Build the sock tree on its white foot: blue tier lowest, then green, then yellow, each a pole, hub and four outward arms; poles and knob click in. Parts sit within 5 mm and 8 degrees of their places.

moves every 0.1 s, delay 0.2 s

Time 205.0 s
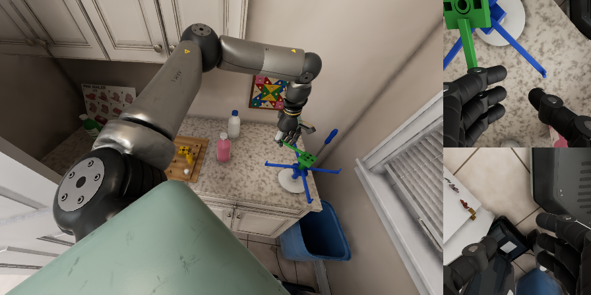C548 R561778176500600500428500570040t500470645i523528646m500528646r477528646e581632175 L566616361513599498415510449022t500521645i523481647m500481646r477481647e484529355 E545548

L448513492500506501500
L448514492500507501500
L448517492500507501500
L450519493500507501500e457512498
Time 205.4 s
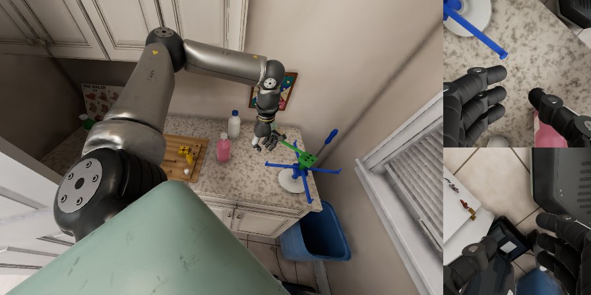C548 R561778176500600500428500570040t500470645i523528646m500528646r477528646e581632175 L543621357513599497410511458022t500521645i523481647m500481646r477481647e462531358 E545548

L450521493500507501500
L450521494500507501500
L450522495500506501500
L452523497500506501500
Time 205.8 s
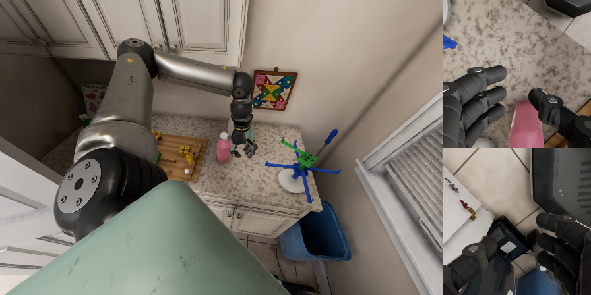C548 R561778176500600500428500570040t500470645i523528646m500528646r477528646e582632175 L524628355513599497406511466022t500521645i523481647m500481646r477481647e442537357 E545548

L452525498500507501500
L452526500500507501500
L453525501500506501500
L453525502500506501500
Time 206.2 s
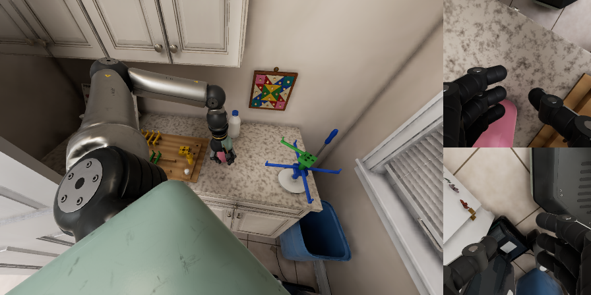C548 R561778176500600500428500570040t500470645i523528646m500528646r477528646e582632175 L503638354511599495403510476022t500521645i523481647m500481646r477481647e423547352 E545548

L453523504500506501500
L452522505501506502500
L452519507501506501500
L449518508500506501500e473505474
